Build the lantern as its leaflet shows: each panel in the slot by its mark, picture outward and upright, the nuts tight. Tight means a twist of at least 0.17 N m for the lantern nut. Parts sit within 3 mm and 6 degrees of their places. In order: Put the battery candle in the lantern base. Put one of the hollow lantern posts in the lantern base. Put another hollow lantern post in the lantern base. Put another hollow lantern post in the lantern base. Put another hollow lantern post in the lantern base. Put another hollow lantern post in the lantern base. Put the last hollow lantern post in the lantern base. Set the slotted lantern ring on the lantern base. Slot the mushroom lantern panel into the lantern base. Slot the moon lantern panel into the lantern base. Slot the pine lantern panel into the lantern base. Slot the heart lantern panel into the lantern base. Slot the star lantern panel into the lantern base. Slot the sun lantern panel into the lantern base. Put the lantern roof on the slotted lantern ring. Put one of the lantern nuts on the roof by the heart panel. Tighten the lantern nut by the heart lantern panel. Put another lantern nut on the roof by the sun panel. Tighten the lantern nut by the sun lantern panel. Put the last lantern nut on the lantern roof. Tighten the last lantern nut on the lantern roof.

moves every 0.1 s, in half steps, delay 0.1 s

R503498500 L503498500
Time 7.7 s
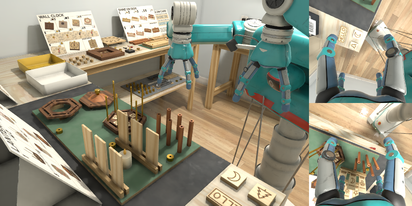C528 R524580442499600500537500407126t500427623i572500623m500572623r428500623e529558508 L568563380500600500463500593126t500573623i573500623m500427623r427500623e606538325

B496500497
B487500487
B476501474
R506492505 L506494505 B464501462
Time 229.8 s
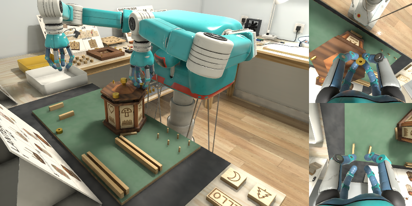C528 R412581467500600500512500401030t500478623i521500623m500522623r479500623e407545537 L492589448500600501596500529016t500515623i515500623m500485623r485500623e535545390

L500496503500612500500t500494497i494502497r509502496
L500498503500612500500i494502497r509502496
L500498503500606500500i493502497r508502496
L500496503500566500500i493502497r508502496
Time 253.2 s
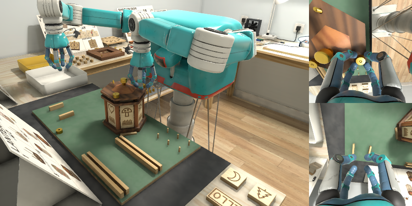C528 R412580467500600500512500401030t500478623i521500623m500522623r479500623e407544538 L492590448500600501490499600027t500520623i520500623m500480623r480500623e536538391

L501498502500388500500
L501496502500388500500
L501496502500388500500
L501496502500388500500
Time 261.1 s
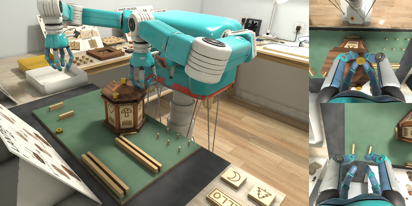C528 R412581467500600500512500401030t500478623i521500623m500522623r479500623e407545537 L492590448500600500600500501017t500516623i515500623m500486623r485500623e535547390

Lt500482490i475500484m500524484r525500484
hold
L501496502500506500500
L501496502500542500500m500523485
L501496502500574500500
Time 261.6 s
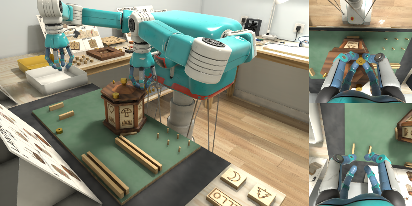C528 R412581467500600500512500401030t500478623i521500623m500522623r479500623e407545537 L492590448500600500600500495014t500515623i514500623m500487622r486500623e535547390

L501496502500558500500
hold
hold
hold
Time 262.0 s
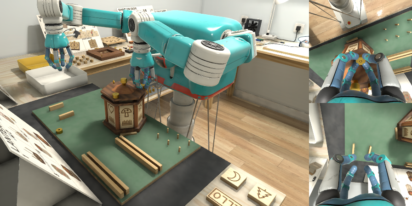C528 R412581467500600500512500401030t500478623i521500623m500522623r479500623e407545537 L492590448500600500593500464015t500515623i514500623m500487622r486500623e535548390

L501496502501534502500
L501496502501560502500
L501496502500544500500
L501496502500518500500
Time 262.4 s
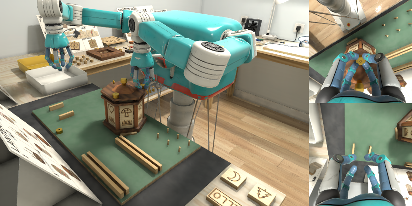C528 R412581467500600500512500401030t500478623i521500623m500522623r479500623e407545537 L492590448500600501582500442015t500515623i514500623m500486622r486500623e534550390

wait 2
Lt500487493i481500489m500518490r519500489
Lt500495498i493500497m500507497r507500497
Lt500501500i501500500m500499500r499500500
Lt500502500i502500500m500498500r498500500
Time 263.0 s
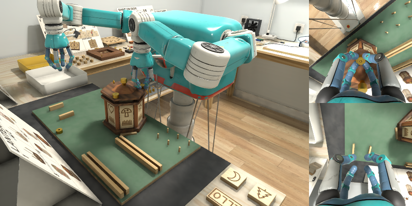C528 R412581467500600500512500401030t500478623i521500623m500522623r479500623e407545537 L492590448500600501580500440018t500516623i515500623m500485623r484500623e535550390

Lt500503500i503500500m500497500r497500500
Lt500503499i503500499m500497499
Lr498500500
Lt500501500i502500500m500498500r498500500
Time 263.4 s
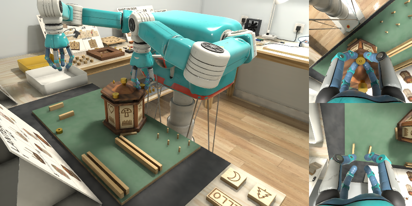C528 R412581467500600500512500401030t500478623i521500623m500522623r479500623e407545537 L492590448500600501579500439024t500520623i519500622m500482622r482500623e535550390

R502500496498496501500 L501496502m500498501r498500500
R505510469498474501500 L501484502i501500501m500498501
R510524434500448500500e519510440 L505468497500498500500t500501500
R512536403500426500500e530510408 L518454470500484500500i501500500
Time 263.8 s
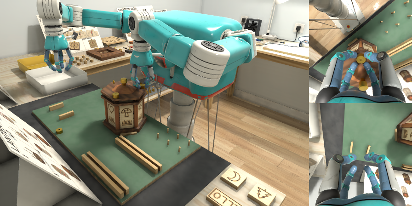C528 R413584460500600500531500405030t500478623i521500623m500522623r479500623e409546531 L492587447500600501579500439026t500520623i520500623m500480623r480500623e535548390

R515544386500412500500 L536450440498468501500e563466468
R517546380498406501500 L553466413500452500500
R517544382498408501500 L562486394500442500500
R514540399498420501500 L568500385499436498500
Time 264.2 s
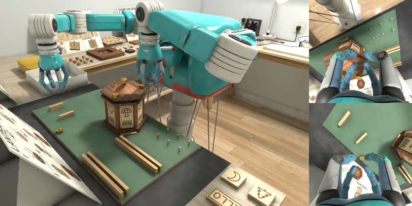C528 R416594435500600501583500445030t500478623i522500623m500522623r479500623e422550507 L502580430500600501595501468027t500521623i521500623m500480623r480500623e554544381

R512530423498438501500 L567498384499436498500
R505514459497466502500 L568496388500436500500
L566496389500438500500e624490498
L554498407499448498500e599486505
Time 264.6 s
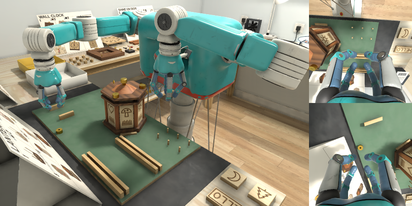C528 R417598425500600500596500471030t500478623i522500623m500522623r479500623e432551496 L516581405499600501599500516027t500521623i521500623m500480623r480500623e582543377

R501496502500500500500 L542498431499462498500
L524498461500478500500
hold
hold
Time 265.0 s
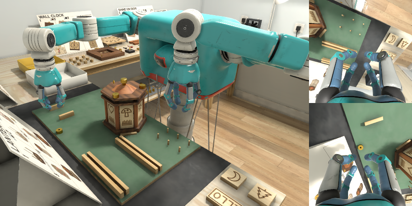C528 R417598425500600500596500471030t500478623i521500623m500522623r479500623e433551495 L522581395500600501594500534027t500521623i521500623m500480623r480500623e591542379

hold
hold
hold
R501502502 L501502502e496514498
R501516502e499538498 L501516502e491544494
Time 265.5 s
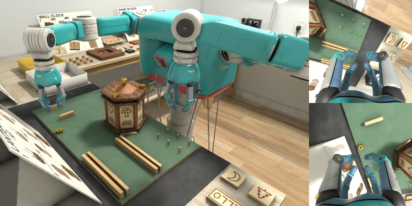C528 R417598425500600500596500471030t500478623i521500623m500522623r479500623e432551495 L521581395500600501594500534027t500521623i521500623m500480623r480500623e591543379

R500534500e498566497 L500534500e489568491
R500548500e498578497 L500546500e486578490
R501548502e497574495 L501546502499500498500e489576491
R501538502e498562497 L501538502e488568494
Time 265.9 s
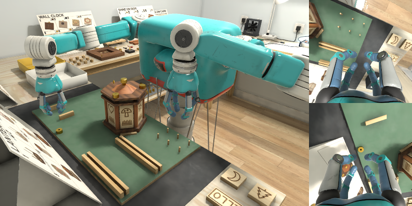C528 R417607425500600500596500471030t500478623i522500623m500522623r479500623e432567495 L521589395500600501594500534027t500521623i521500623m500480623r480500623e589558377

R501528502e498554497 L501532502e489558495
R501520502e498550497 L502522503e489554495
Re499534496 Le489538495
R503496500
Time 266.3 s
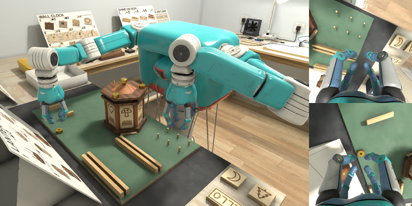C528 R417614425500600500596500471030t500478623i522500623m500522623r479500623e431577494 L521596395500600501594500534027t500521623i521500623m500480623r480500623e586569376

hold
hold
hold
R501528502 Lt500496500i496500500m500505500r505500500
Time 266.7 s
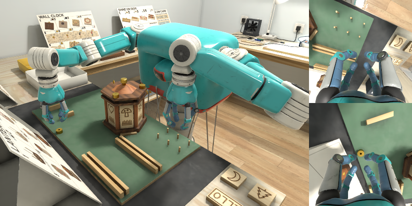C528 R417613425500600500596500471030t500478623i522500623m500522623r479500623e432576494 L521596395500600500594500534027t500521623i521500623m500480623r480500623e586569376

R503554505
R503562505 Lt500496500i496500500m500504500
R501548502 Lt500494497i490500496m500510496r510500495
R501526502 Lt500498500i498500500m500501500r501500500
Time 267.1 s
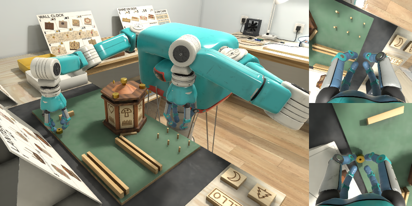C528 R417624425500600500596500471030t500478623i522500623m500522623r479500623e431584495 L521596395500600500594500534019t500517623i517500623m500484623r484500623e586569376

R501506502 Lt500495498i492500496m500508496r508500496
Lt500491495i487500492m500514492r514500492
Lt500502502i503500502m500496502r496500502
Rt500504500i496500500m500496500r504500500 Lt500505503m500492504r492500504
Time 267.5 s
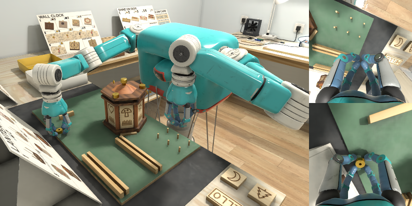C528 R417626425500600500596500471030t500478623i522500623m500522623r479500623e431584495 L521596395500600500594500534003t500509619i507500618m500493619r493500619e586569376

Rt500505500i495500500m500495500r505500500
Rt500505500i495500500m500495500r505500500
Rt500505500i495500500m500495500r505500500
Rt500505500i495500500m500495500r505500500
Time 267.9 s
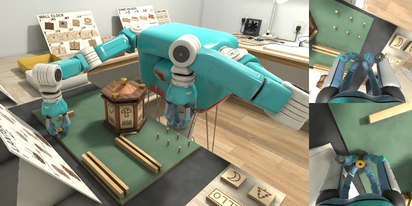C528 R418626425500600500596500471021t500483623i517500623m500517623r483500623e431584495 L521596395500600500594500534016t500515623i515500623m500485623r485500623e586569376

Rt500501499i498500499m500498499r502500499
Rt500504497i493500496m500493496r507500496
Rt500506496i491500495m500491495r509500495
Rt500506497
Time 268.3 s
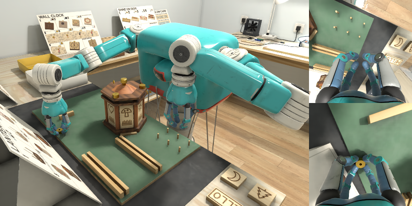C528 R417626425500600500596500471019t500484623i516500623m500516623r484500623e431584495 L521596395500600500594500534017t500515623i515500623m500485623r485500623e586569376

Rt500505498r508500497
R501494502500498500500
R501470502500488500500
R504442502500474500500
